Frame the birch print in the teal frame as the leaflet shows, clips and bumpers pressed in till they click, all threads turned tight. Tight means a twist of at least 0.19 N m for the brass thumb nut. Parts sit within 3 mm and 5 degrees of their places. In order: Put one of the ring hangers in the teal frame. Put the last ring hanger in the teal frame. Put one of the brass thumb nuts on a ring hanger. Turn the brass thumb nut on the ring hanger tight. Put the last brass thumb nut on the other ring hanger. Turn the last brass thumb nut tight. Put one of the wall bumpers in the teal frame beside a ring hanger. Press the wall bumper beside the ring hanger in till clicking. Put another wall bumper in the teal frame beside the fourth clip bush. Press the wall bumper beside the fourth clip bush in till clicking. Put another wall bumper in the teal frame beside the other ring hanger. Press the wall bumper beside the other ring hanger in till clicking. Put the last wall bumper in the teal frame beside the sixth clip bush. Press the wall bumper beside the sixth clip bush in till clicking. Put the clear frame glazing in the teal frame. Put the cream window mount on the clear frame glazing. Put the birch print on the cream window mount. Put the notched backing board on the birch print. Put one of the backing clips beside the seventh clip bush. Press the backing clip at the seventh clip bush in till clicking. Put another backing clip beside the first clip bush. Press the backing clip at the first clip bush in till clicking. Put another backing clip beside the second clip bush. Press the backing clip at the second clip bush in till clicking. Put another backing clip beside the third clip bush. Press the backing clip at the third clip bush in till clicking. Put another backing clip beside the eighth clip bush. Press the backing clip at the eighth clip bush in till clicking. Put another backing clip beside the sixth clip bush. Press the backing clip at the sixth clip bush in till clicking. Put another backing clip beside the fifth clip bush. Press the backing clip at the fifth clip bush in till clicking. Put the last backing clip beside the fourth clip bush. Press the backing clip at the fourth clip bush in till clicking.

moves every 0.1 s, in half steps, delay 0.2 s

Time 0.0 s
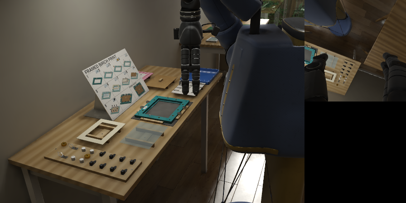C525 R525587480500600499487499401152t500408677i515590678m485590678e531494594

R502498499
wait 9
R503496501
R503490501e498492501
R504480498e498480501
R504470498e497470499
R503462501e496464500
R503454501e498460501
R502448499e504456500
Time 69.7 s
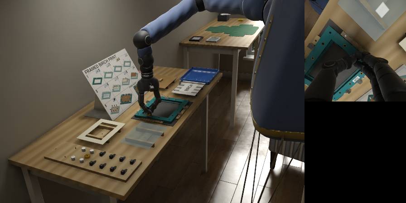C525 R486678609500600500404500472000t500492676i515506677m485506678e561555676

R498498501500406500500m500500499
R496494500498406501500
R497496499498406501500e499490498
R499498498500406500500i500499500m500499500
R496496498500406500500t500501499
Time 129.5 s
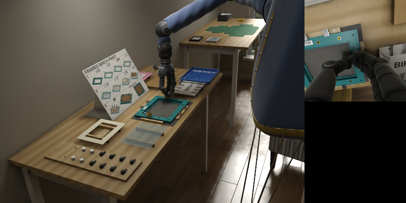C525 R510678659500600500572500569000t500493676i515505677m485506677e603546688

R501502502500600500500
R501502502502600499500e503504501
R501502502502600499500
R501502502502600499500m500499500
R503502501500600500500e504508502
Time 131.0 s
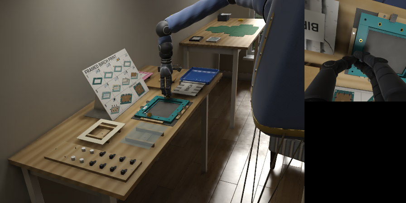C525 R512678661500600500460500408000t500493676i515505677m485506677e607551689

R506502494501596497500e500506500
R506502494501596497500e500506500
R506502494500596500500e500506500
R505502492500596500500
R505502492499596498500
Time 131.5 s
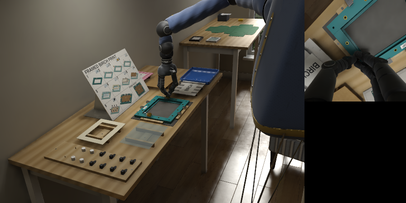C525 R512678660500600500404500473000t500493676i515505677m485506677e608552689

R503502493499596498500
R502502492501596497500e493504500
R500504493501596497500
R500502493500572500500m500498500
R504502495500534500500
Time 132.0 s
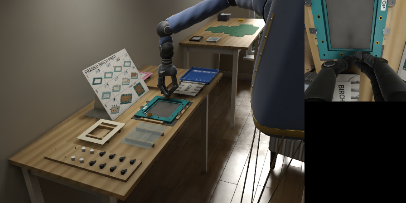C525 R512678659500600500418500558000t500493676i515506677m485507677e608553689

hold
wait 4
R502502496
R502498496
R502494496500494500500
R503492498500462500500
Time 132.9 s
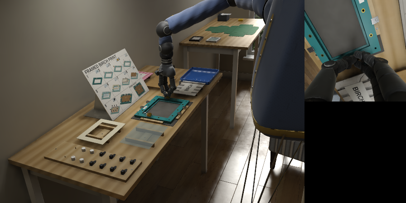C525 R512678659500600500441500580000t500493676i515506677m485506678e608554689

R504494500498426501500e500494500
R504496500498410501500t500501500
R501496502500406500500
R502498503500406500500m500499500
R501496502500406500500i500499500e500496500
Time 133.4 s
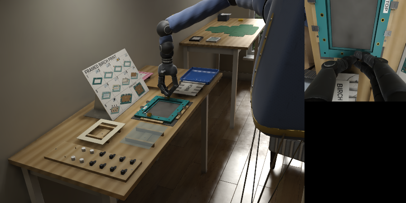C525 R513678659500600500407500537000t500492676i515506678m485506678e609553689

R501496502501406502500i500500501
R498496501501406502500i500500501
R501498502500406500500t500501500i500500499m500500499e493494500
R498496501500404500500t500500499i500500499
R497496499498404501500
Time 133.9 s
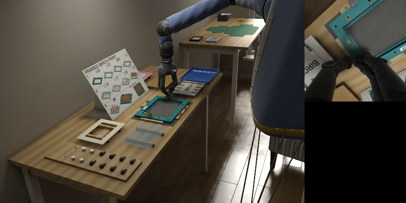C525 R512678660500600500413500451000t500492677i515506679m485506678e609552689

R500498500500406500500t500501499i500499500m500499500
R498498501500406500500t500503499i500498499m500498499e493492500
R496496498500406500500m500498500
R495496496500406500500i500499500
R497496495498406501500t500502500i500499500
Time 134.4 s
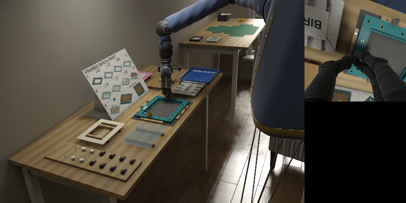C525 R512678661500600500485500401000t500493676i515506677m485506677e607550689

R498496497499406503500t500501500e497496502
R498496497501406502500i500499500m500499500
R498496494501406502500t500501500
R500498493500406500500m500500499e494498499
R500498493500406500500t500500499i500500499
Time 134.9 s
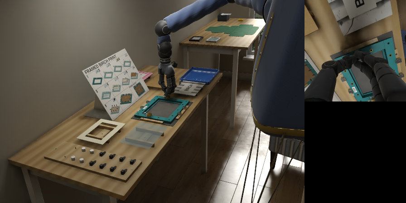C525 R510678660500600500567500426000t500493676i515506678m485506678e605549688

R498496494500406500500t500500499i500500499m500500499e493494500
R500496493498406501500t500501500i500499500m500499500
R502496492498406501500t500503500i500498500m500498500e497494499
R503496493501406502500
R503496493501406502500t500500499i500499500m500499500
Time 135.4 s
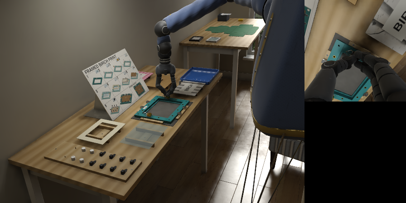C525 R510678659500600499600500506000t500492676i515506678m485507678e604548688

R504496495500406500500t500499500i500501500m500500499e494494499
R504500495500426500500i500500499m500499500
R502506496500464500500t500501500i500499500m500499500
R502508499500514500500t500502499i500499500m500499500
R500504500500560500500i500499500
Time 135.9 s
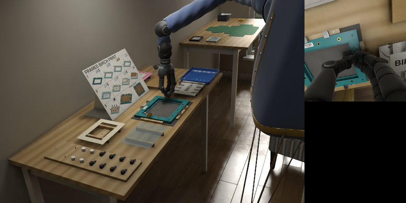C525 R510678658500600500567500574000t500492677i515506678m485506678e603546688

R498504501500588500500t500501499e500506500
R499504503500596500500
R499504503500596500500t500502499m500499500
R501504502500598500500
R501504502502598499500e503508501
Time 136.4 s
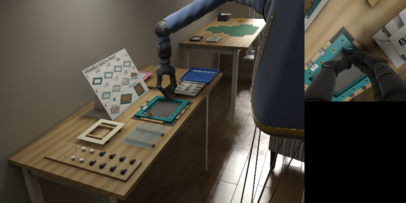C525 R510678659500600500598500520000t500492676i515505677m485506678e603547688

R501504502502596499500
R501504502502596499500m500499500
R504504502500598500500e507506503
R506504501501598502500
R506504501502596499500
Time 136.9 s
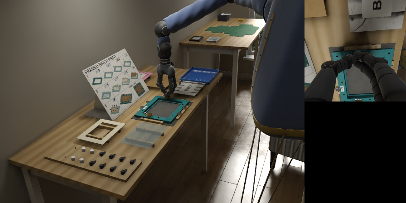C525 R510678660501600500577499436000t500492676i515505677m485506677e604549688

R506504501502596499500
R506504498502598499500e503508501
R506504498502598499500
R508504497500596500500
R508504497500596500500e506506501
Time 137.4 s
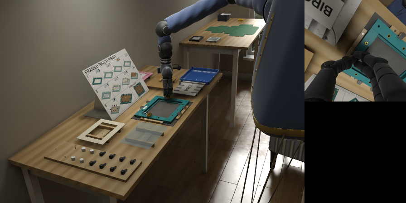C525 R511678661500600500498500400000t500492676i515505677m485506677e606550688

R507504496502598499500e500504500
R507504496501598497500e500506500
R506504494499596498500e500508500
R506504494500596500500e500508500
R506504494502598499500
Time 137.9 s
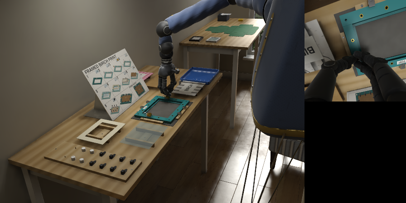C525 R512678660500600500421500439000t500492676i515505677m485505677e607551689

R505504492499598498500
R505504492499596498500
R505504492500596500500e497506499
R502504492502598499500
R502504492499598498500
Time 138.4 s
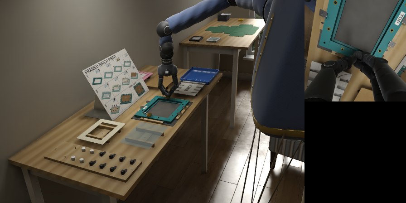C525 R512679659500600500403500523000t500492676i515505677m485505677e608553689

R500504493499590498500
R500504493500556500500
R501504494500522500500
hold
hold
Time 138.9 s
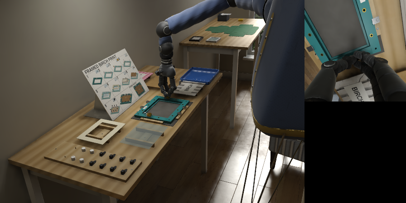C525 R512679659500600500440500580000t500492676i515505677m485505677e608554689

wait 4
R501498494
R502494496500494500500
R503492498500462500500e503494501
R504494500498426501500e503490501
R504496500498408501500
R504496502500406500500
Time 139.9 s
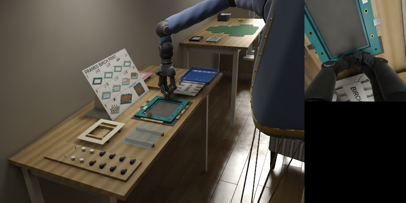C525 R512678659500600500431500572000t500492676i515506678m485506678e608554689

R501496502500406500500
R501498502500406500500e500496500
R501498502501406502500
R499496503499406503500
R498496501500406500500e496494500
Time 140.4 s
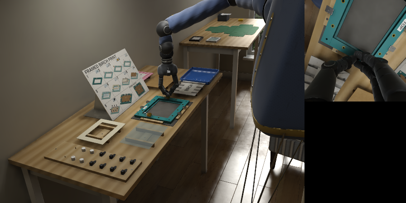C525 R513678660500600500400500493000t500492676i515506678m485506678e608553689

R498496501500406500500
R497496499500406500500
R500498500500406500500
R499498498500406500500e490494499
R496496498500406500500
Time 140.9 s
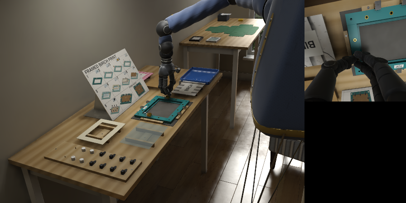C525 R512678661500600500443500418000t500492676i515506678m485506678e608552689

R496496498499406503500
R498498497499406503500e498496501
R498496497500406500500
R497494495500406500500
R498498494500406500500
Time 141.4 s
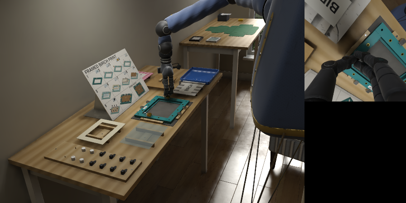C525 R511678661500600500528500404000t500492676i515506678m485506678e607550689

R500498493501404502500e496494500
R500496493501404502500
R500496493500406500500
R500496493498406501500e496494500
R500496493498406501500
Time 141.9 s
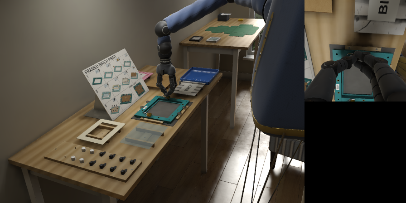C525 R510678660500600500593500463000t500492676i515506678m485506678e605548688

R503498493500406500500
R505500492500406500500
R504496495499406503500
R504498495499428503500
R502504496500466500500e494492499
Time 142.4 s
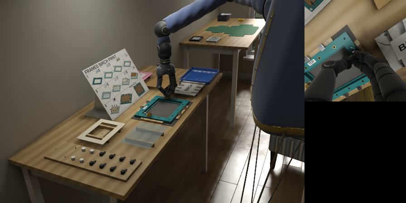C525 R510678659501600500587499549000t500492676i515506678m485506678e603547688

R501506497500512500500
R497504499500560500500
R498504501502588499500
R499504503502596499500
R499504503500596500500
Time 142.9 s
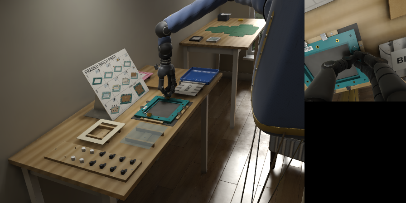C525 R510678658500600500580500560000t500492676i515505677m485506677e604547688

R499504503500596500500e501504502
R502504503500598500500
R502504503500598500500
R504504502502596499500e503508501
R504504502502596499500
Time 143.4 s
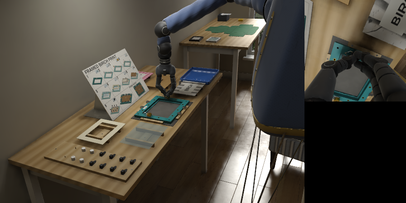C525 R510679660500600500597500476000t500492676i515505677m485506677e604548688

R504504502502598499500
R506504501502598499500e506508501
R507504500500596500500
R506504498500596500500
R506504498502598499500e503506501
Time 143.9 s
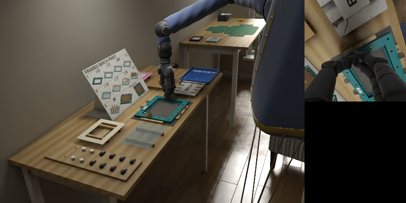C525 R511679661500600500542500409000t500492676i515505677m485506677e605550688

R508504497502598499500
R507504496502598499500
R507504496499596498500
R507504496499596498500e503504501
R507504496502598499500e500502500
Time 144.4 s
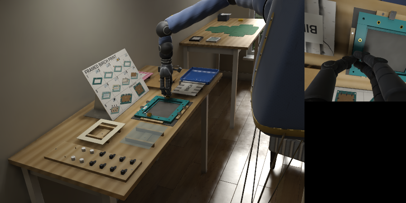C525 R512679661500600500455500411000t500492676i515504677m485505677e607552689

R506504494502598499500e500506500
R505504492499596498500e500508500
R505504492499596498500e500508500
R505504492502598499500e500508500
R503504491502598499500e500508500
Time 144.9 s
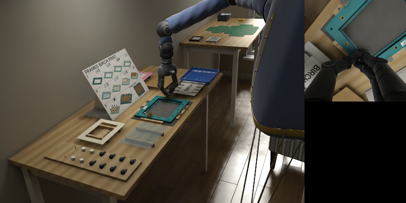C525 R512679660500600500402500479000t500492676i515504677m485505677e608553689

R502504492499596498500e497510499
R502504492499596498500
R500504493500590500500
R500504493500558500500
hold
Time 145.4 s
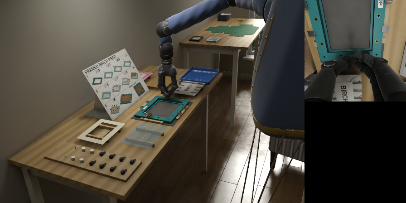C525 R512679659500600500422500563000t500492676i515505677m485505677e608554689

hold
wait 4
R501498494
R502494496500496500500
R503494498500462500500e503494501
R504494500498426501500
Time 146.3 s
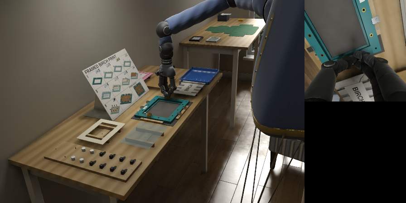C525 R512679658500600500440500580000t500492676i515505677m485506677e608555689

R503496501498410501500
R504496502500406500500e503494501
R501496502500406500500
R498496501500406500500
R501498502500406500500
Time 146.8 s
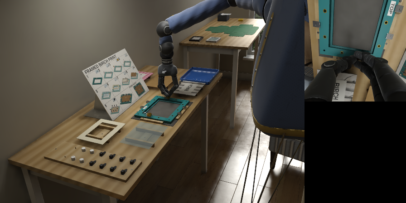C525 R513678659500600500404500528000t500492676i515505678m485506678e609553689

R499496503499406503500e503494501
R499496503499406503500
R501496502500406500500
R498498501500406500500e493496500
R497498499500406500500
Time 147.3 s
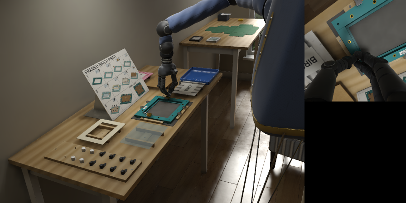C525 R512678660500600500418499443000t500492676i515505678m485506678e609552689

R496496498500406500500
R498496497501406502500e493494500
R498498497501404502500
R498496497500404500500
R498496497500406500500
